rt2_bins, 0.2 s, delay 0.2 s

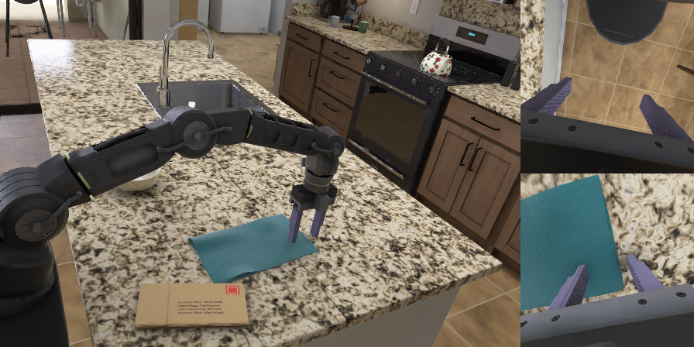R 62 -814 24, 0 4 -100, 6 -100 -4, 63. L 387 -59 214, 0 0 -100, 0 100 0, 110. Camera -646 -221 697, 74 -46 -49, -46 -88 13

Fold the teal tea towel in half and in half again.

0 128 128 126 128 128 128 109 128 128 128 128 128 128 0
